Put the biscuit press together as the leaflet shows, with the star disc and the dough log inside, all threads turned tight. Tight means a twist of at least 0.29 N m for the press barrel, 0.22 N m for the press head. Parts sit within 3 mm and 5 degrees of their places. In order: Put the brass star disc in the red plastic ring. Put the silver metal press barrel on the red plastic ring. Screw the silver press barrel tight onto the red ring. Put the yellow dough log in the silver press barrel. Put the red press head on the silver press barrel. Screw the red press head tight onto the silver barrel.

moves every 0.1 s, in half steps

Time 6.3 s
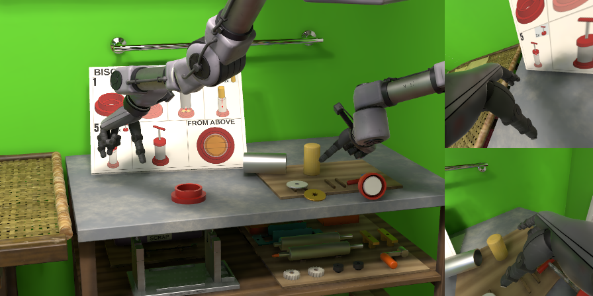C515 R565620693446566552562488578072t515488623i526605625m505544574r489540566l473537560e633546613 L434621689500600500583500444096t515512623i526395624m505394625r489460566l473463560e493550606

hold
hold
hold
hold
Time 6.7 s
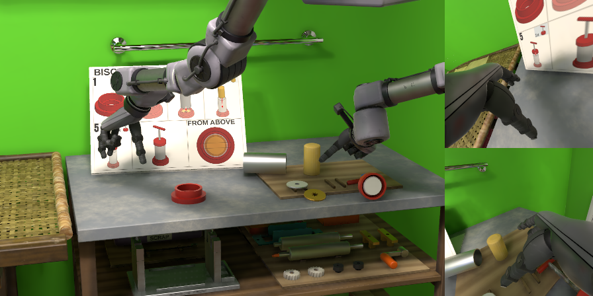C515 R565620693446566552562488578072t515488623i526605625m505544574r489540566l473537560e634546613 L434621689500600500583500444096t515512623i526395624m505394625r489460566l473463560e493550606

R499504494504492498500t500503501i500497501 L478504493503496507500t500497501i500503501m500503500
R498506492508484496500t500506501i499494501 L458510484507490514500t500495502
R496508485510474492500t500509501i499491501 L437514475513486523500t500480504i499510503m500511501r500500498l500500498
R495508482511470491500t500510500i499490500 L432516472517486528500t500499500i500501500m500502500r500500499l500499500
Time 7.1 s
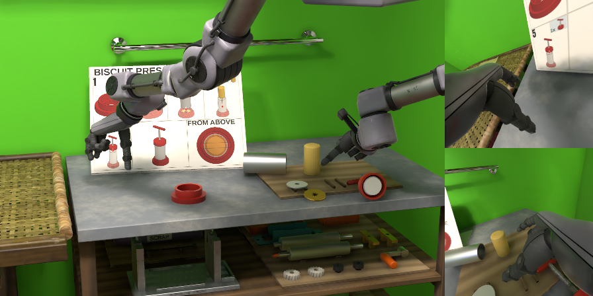C515 R564621690442566548550481585060t515496624i525597626m505544574r489540566l473537560e634545611 L424623686488599506586514450085t515501626i525401626m505401626r489460565l473463559e491550604

R496508478512466489500t500510499i499490498 L435514471521488530500r500500501
R494508479514466490500t500511494i499490494 L449512476522492529500t500509498r500500501l500500501
R496510481512466489500t500507495 L471514483526500527500
R492508483512466489500t500505493i500495493 L489514491528508523500m500499500
